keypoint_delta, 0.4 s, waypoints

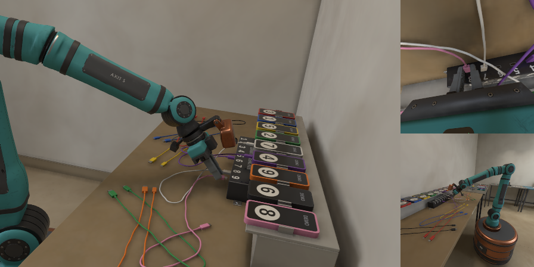R 100 471 859, 60 79 -12, 20 0 98, 15. Camera 513, 4 37 93, 100 -10 0

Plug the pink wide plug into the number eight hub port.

R512500498502501514496501485
